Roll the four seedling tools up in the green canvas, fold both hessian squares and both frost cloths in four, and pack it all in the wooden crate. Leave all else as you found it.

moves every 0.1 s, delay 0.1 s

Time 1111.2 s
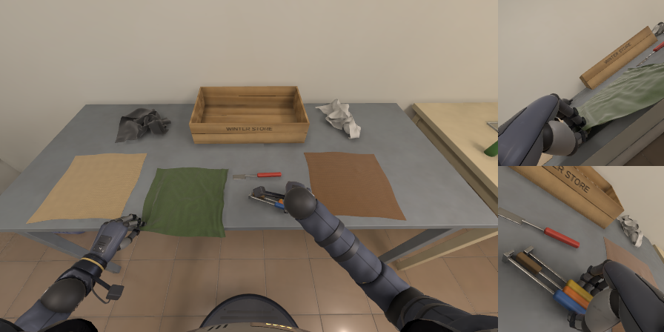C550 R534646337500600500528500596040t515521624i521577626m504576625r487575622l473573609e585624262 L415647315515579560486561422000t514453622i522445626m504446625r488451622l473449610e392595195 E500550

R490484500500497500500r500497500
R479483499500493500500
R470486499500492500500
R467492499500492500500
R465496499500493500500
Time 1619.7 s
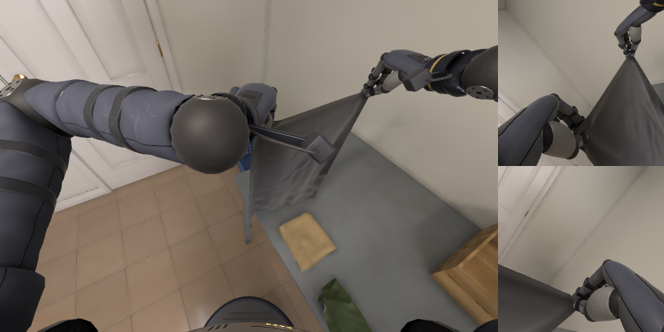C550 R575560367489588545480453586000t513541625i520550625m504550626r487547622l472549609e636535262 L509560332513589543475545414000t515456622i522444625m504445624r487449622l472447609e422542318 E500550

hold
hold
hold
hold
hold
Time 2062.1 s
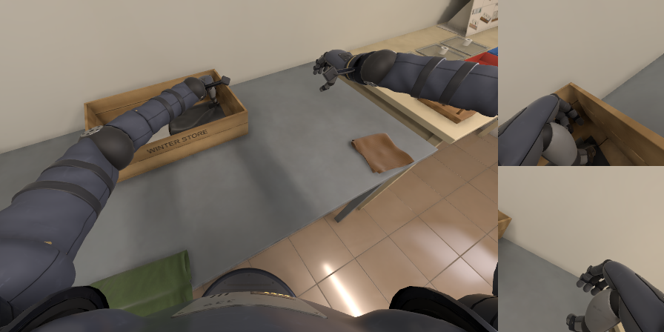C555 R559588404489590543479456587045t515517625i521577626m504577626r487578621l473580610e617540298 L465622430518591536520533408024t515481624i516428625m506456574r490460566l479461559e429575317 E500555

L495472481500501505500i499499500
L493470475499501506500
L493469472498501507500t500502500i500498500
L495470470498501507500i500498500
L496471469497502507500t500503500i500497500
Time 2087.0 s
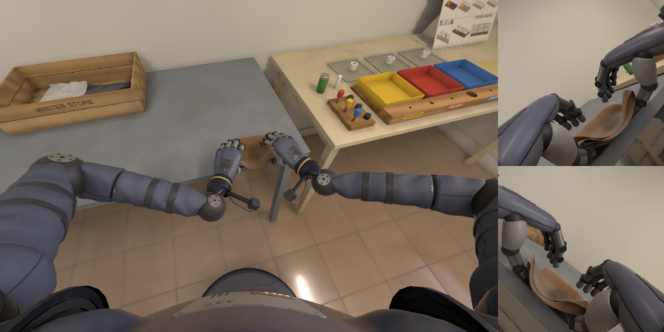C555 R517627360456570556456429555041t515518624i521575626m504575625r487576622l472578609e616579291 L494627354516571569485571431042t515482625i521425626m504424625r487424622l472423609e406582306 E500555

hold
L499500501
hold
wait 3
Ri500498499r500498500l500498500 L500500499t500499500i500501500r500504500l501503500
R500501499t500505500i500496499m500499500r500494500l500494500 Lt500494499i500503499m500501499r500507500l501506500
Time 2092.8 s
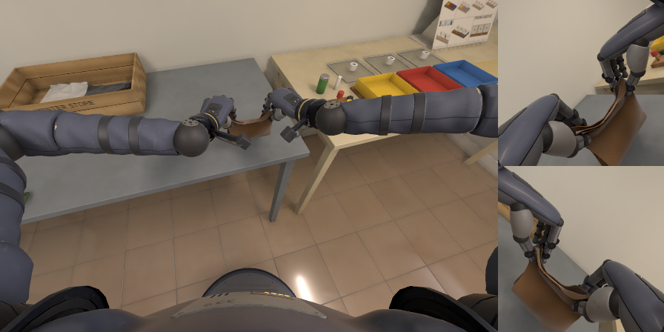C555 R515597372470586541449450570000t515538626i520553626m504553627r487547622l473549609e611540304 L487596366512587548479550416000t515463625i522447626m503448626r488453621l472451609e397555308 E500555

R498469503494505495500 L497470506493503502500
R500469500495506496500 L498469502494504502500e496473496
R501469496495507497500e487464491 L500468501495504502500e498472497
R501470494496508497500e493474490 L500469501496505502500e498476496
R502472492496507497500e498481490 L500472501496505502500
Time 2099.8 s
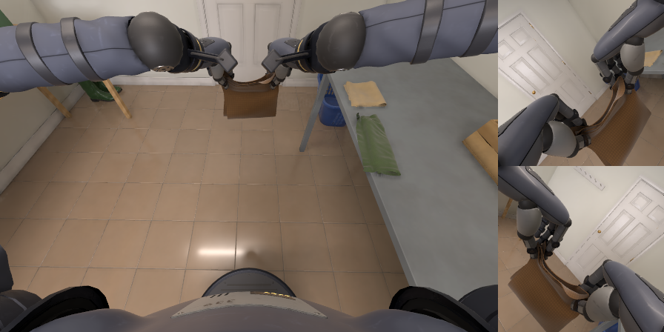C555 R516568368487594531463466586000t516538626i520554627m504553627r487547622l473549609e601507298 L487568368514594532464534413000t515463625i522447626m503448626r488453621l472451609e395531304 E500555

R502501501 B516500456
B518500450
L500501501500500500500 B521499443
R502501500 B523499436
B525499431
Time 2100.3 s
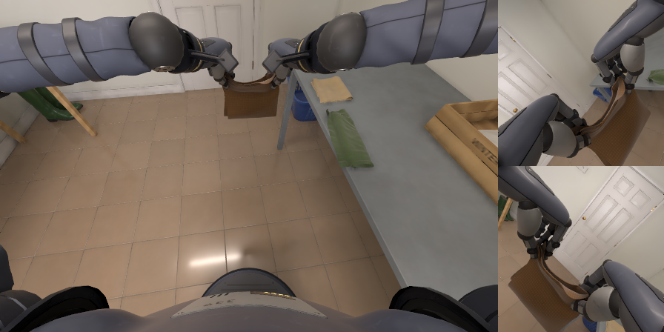C555 R516568368487594531463466586000t516538626i520554627m504553627r487547622l473549609e602507298 L488568368514594532464534413000t515463625i522447626m503448626r488453621l472451609e395531304 E500555

B527498426
L500500500 B528498420
R502500501 B530497418
B531497416
B532497414
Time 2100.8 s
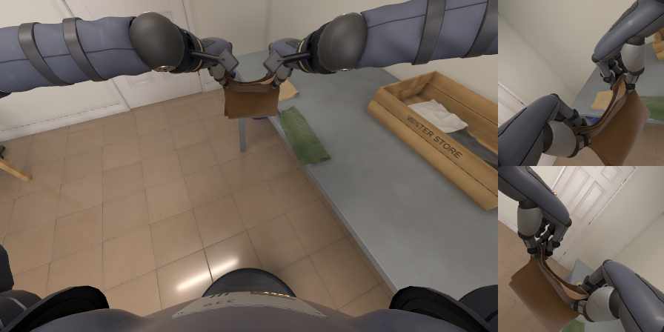C555 R516568368487594531463466586000t516538626i520554627m504553627r487547622l473549609e602507298 L488568368514594531464534413000t516463625i522447626m503448626r488453621l472451609e395531304 E500555

L500500500 B533496413
B533496412
B533496415
B533496416
B533496417
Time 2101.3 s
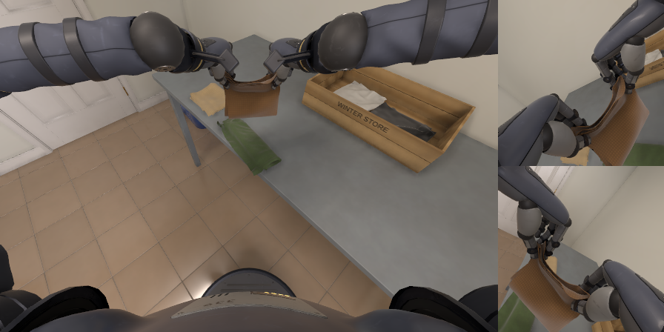C555 R516568368487594531463466586000t516538626i520554627m504553627r487547622l473549609e599507299 L488568368514594531464534413000t516463625i522447626m503448626r488453621l472451609e393531299 E500555

B533496420
B532496423
B530497426
B529497430
B528497433
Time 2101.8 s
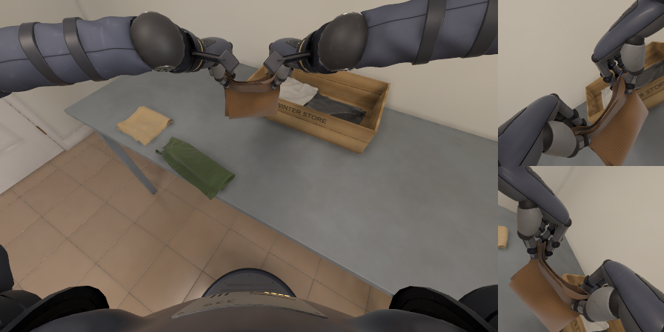C555 R516568368487594531463466586000t516538626i520554627m504553627r487547622l473549609e602507298 L488568368514594531464534413000t516463625i522447626m503448626r488453621l472451609e395531304 E500555

B526497436
R500500500 L499500500 B524497442
B522498447
B520498452
B518498456
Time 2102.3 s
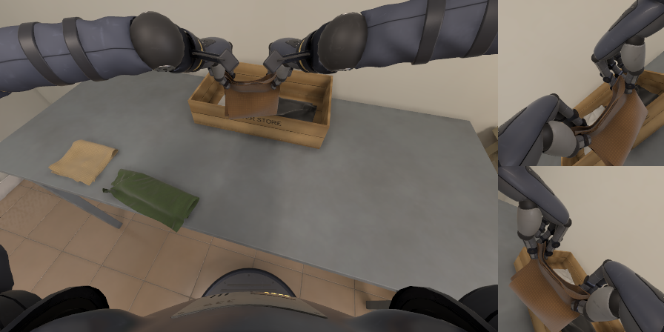C555 R516568368487594531463466586000t516538626i520554627m504553627r487547622l473549609e600507298 L488568368514594531463534413000t516462625i522447626m503448626r488453621l472451609e394531301 E500555

L498500499 B516498462
R500500500 B513498468
B510498474
B507498481
B504498487
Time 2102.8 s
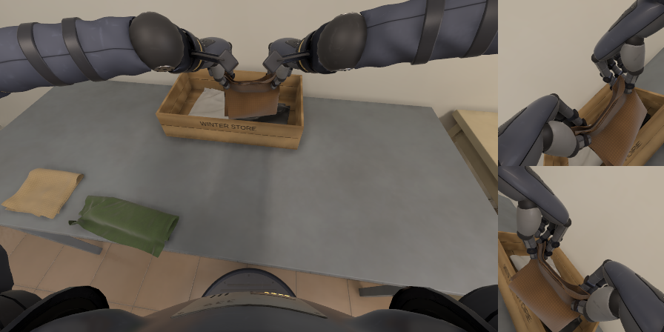C555 R516568368486594531463466586000t515538626i520554627m504553627r487547622l473549609e601507298 L487568368514594531463534413000t516462625i522447626m503448626r488453621l472451609e395531304 E500555

R498500499 L497500499
hold
hold
hold
hold
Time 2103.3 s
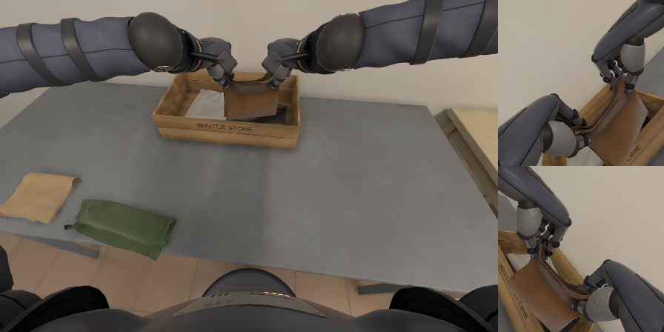C555 R516568368487594531463466586000t515538626i520554627m504553627r487547622l473549609e601507298 L487568368514594532464534413000t516462625i522447626m503448626r488453621l472451609e395531304 E500555

R501500500
hold
L499500500
hold
hold
R500500500 L500500500 B500500500
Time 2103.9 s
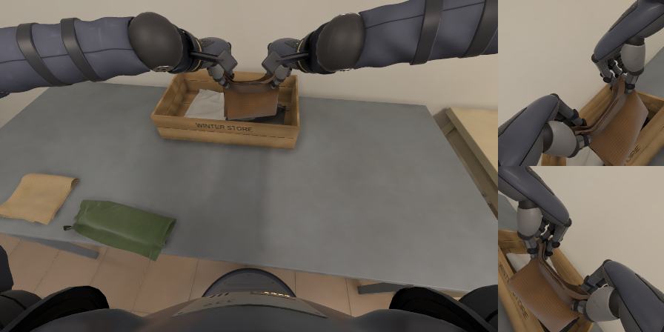C555 R516568368487594531463466586000t515538626i520554627m504553627r487547622l473549609e601507298 L487568368514594531464534413000t516462625i522447626m503448626r488453621l472451609e395531304 E500555

hold
R501501503 L500501504
R503504510 L502504513500501500500
R505507518500501500500 L505508523500503500500
R507511525499502500500 L507512532500504501500
R507514528 L507514536500504501500
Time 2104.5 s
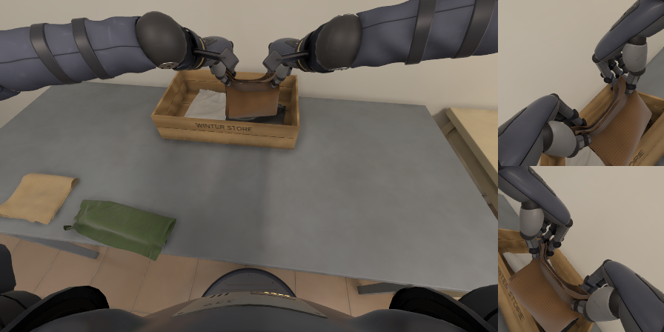C555 R517570374487594531464466587000t515538626i520554627m504553627r487547622l473549609e600509301 L489570375514594531461534414000t516462625i522447626m503448626r488453621l472451609e399534308 E500555

R507516526500501500500e492509511 L507516535500503500500e517506512
R506517523500501499500 L506517530500503500500
R505517519500501499500 L504517524500502501500
R504519514 L502519519500501501500
R502521511499501500500 L501521514499500500500
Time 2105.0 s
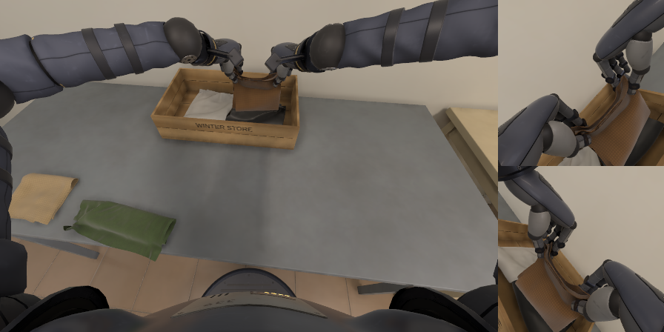C555 R520578386488594531465467588000t515538626i520554627m504553627r487547622l473549609e596514306 L492578390515595529456533416000t516462625i522447626m503448626r488453621l472451609e406537313 E500555

R501523508 L500523510499500500500
R501525506499500499500 L500525507499500501500
R501527505e496514508 L500526506
R501527505499500500500 L500527506500500501500
R501526505498500500500 L499527506499500501500
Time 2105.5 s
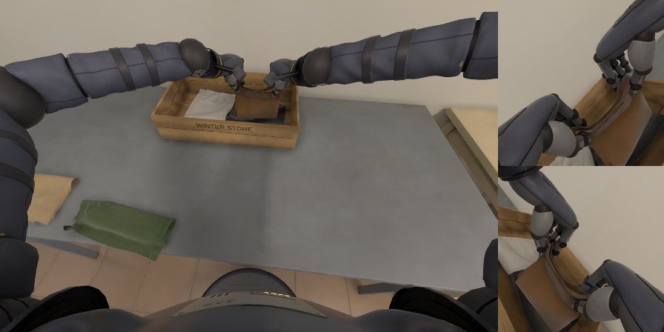C555 R520593391489595529466469589000t516538626i520554627m504553627r487547622l473549609e594524311 L493593396514595527456530416000t516462625i522447626m503448626r488453621l472451609e410546316 E500555

R502524506 L500524507e506510503
R502522507 L500522508e507507504
R502519510 L500518509e508509503
R502517512 L500517511e508511503
R502515514 L500515512e509508503
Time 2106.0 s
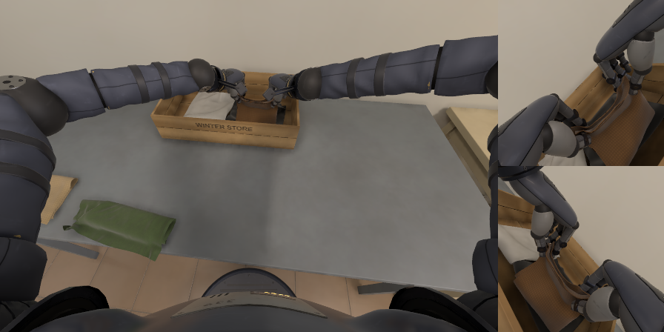C555 R521604395489596527466471589000t516538626i520554627m504553627r487547622l473549609e591532315 L493604400514596526456529415000t516462625i522447626m503448626r488453621l472451609e414551318 E500555

R502515515 L500515512
R502513514 L500513513
R502513513 L501513512
R503512513 L500512512
R503512513501500500500 L500512511501500500500
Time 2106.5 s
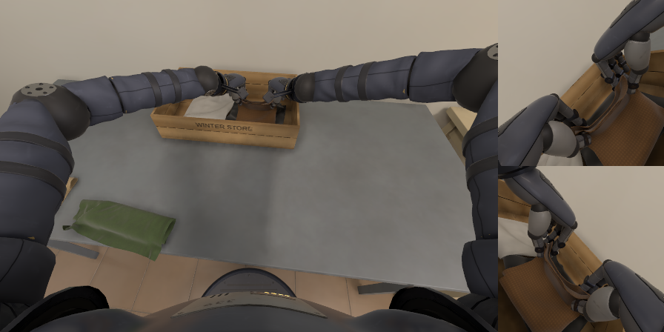C555 R522611403489596527466471589000t515538626i520554627m504553627r487547622l473549609e586537318 L494611407514596526456529415000t516462625i522447626m503448626r488453621l472451609e421554320 E500555

R502512513502500500500 L500512511502500500500
R502511513 L500511511502500500500
R502510512502500500500 L500510511502500499500
R502510511 L500510510502500499500
R502510511502500501500 L500509510502500499500
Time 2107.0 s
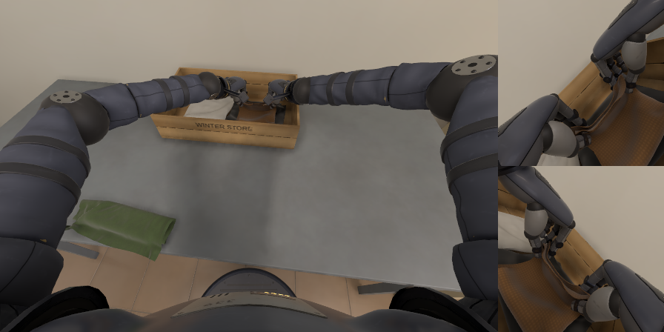C555 R522618410489595530466468588000t515538626i520554627m504553627r487547622l473549609e583544320 L494618413515595528456532416000t516462625i522447626m503448626r488453621l472451609e426559321 E500555

R502509510502500501500 L500509510502500500500
R502509509502500501500 L500509509502500500500
R502509509502500501500 L500508509502500499500
R502508508502500500500 L500508508502500499500
R502506507502500500500 L500507507502499499500e509502499
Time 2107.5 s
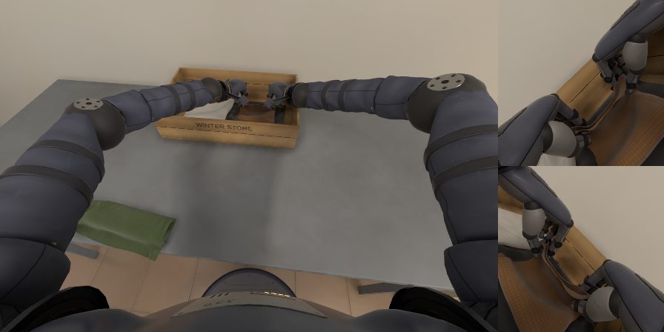C555 R523622416487594533466465587000t515538626i520554627m504553627r487547622l473549609e580551321 L495622418517594531456535417000t516462625i522447626m503448626r488453621l472451609e432563321 E500555

R502505504502500501500 L500504505502500499500e507502500
R501503503 L500502503e504502500
hold
L499500501
hold
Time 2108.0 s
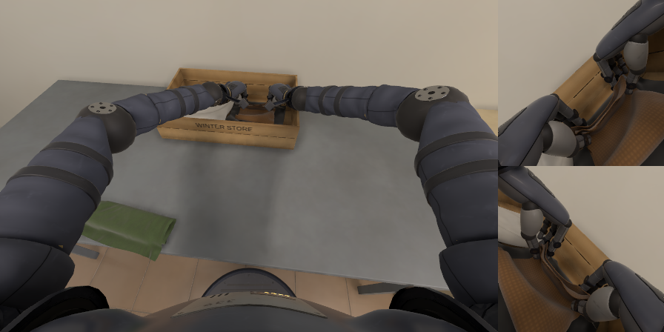C555 R523625418486593535466463586000t515538626i520554627m504553627r487547622l473549609e579555321 L495625420518593533457537418000t516462625i522447626m503448626r488453621l472451609e434564321 E500555

hold
hold
R501500500501500500500t502524490i499484494 L500500500501500500500t501477491i498514495m501507497
Rt501517494i500490496m500494496r500503500l500503500 L500500501t500484495i499509497m501503498r499496501l500497500
R501500501501500500500t500502498i501501499m500504498r500507499l499508500 L499499502501500499500t499498498i500498499m501495499r499489501l499491500
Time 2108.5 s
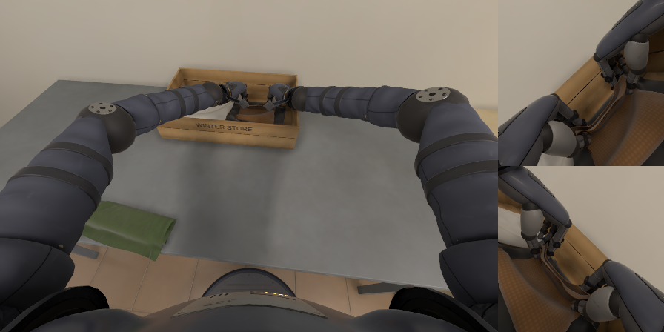C555 R523625418486592536466462586000t515538625i520555627m504553627r487548622l473550609e580555321 L495625421518592534457538418001t516463625i521447626m504448626r488452621l472450609e434564321 E500555

R502499503502500500500t500501499i501500499m500502499r500508500l500507500 L499498502502500499500t499498499i500495500m500497499r500492500l500493500
R501498504502500501500t499491499i500510499m500510499r501510500l500513500 L500499503t499506498i499492498m500490499r500488500l501491500
R501497504502500501500t498495499i500503498m500504499r500506501l500505500 L501498504502500499500t499500499i500493498m500497500r500497500l501496500
R501497505502500501500t499490499i500509498m500509499r500510500l500509500 L501497505t500508499i500484497m500492500r500492500l500490500
R500497505t500496500i500503500m500503500r500506500l500504500 L501498505501500499500t500503500i500494500m500497500r500497500l500494500
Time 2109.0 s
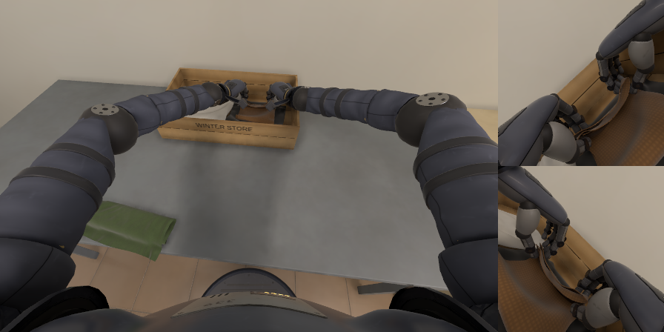C555 R524623420485591539467458585015t515532624i521562624m504562625r488561622l472563610e580558320 L495624423519591537458541419014t515467624i521438624m504439625r487439622l473438609e435564321 E500555

R499497506501500500500t500494501i500506501m500506501r500508500l500507500 L501496507502500499500t500507500i500494501m500493500r500492500l500492500
R500496508502500500500i500504501l500505500 L501496508l500495500
R501496510502500501500t500497500m500503500 L502495511502500499500
R501495511502500501500i500501500 L501495512502500499500
R501494510503500501500 L501494511503500499500
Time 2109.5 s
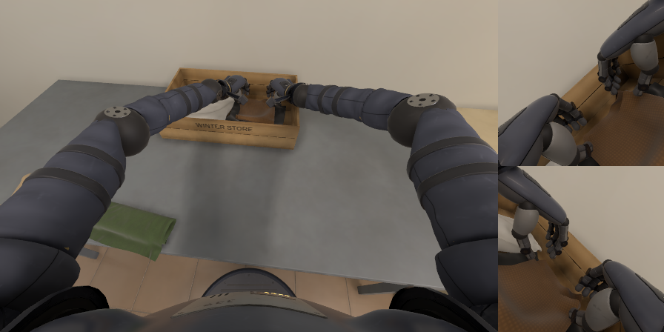C555 R524621425484590541467456584027t515525624i521568625m504568625r488569622l472571610e577558321 L496621428521589539458545421027t515474624i521432625m504432625r487431622l472430609e442568321 E500555

R501492509503500501500t500499500i500501500m500502500r500501500l500501500 L500493509t500502500i500499500m500498500r500499500l500498500
R501487504 L500488504
R500482500t500498500i500502500m500502500r500502500l500502500 L500482500501500500500t500502500i500498500m500498500r500498500l500498500
R499483497 L500481497
R499486496 L499486496e488479503
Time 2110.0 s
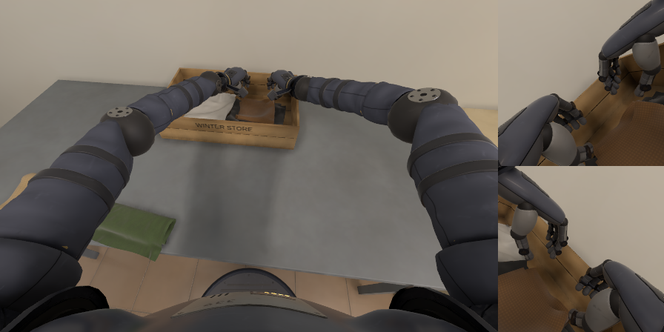C555 R524614427483588544468453582031t515524624i521570625m504570625r487570622l472572610e577555321 L496614430522588542459547422031t515476624i521430625m504430625r487429622l472427609e441564322 E500555

R500492498
L500499499
hold
L499499500
R500498499t501499500i500501500m500501500r500501500l500501500 L499497499t500501500i500499500m500499500r500499500l500499500
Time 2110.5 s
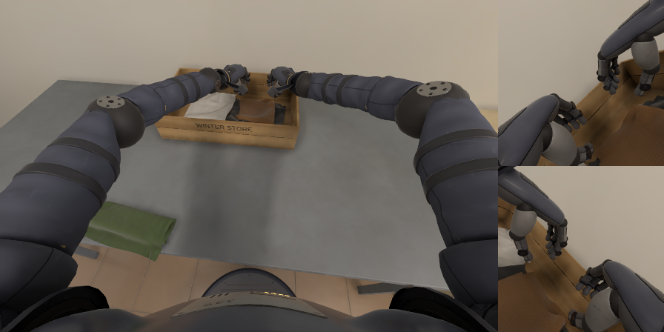C555 R524612426483588544468453582032t514523624i521570625m504570625r487571622l472573610e578553321 L495613429522588542459547422032t515476624i521430625m504430625r487429622l472427609e439561322 E500555

R500490495500501500500e505490500 L499490496
R500481491499502500500t500498500i500502500m500502500r500502500l500503500e509480498 L497481492499499500500t500503500i500498500m500498500r500498500l500498500e483481502
R499472486499502500500e513472495 L494473486498499501500
R499468480499502499500t500497500i500503500m500503500r500503500l500503500 L492468480498498501500t501503500i500497500m500497500r500497500l500497500
R499470476498502499500 L490469476
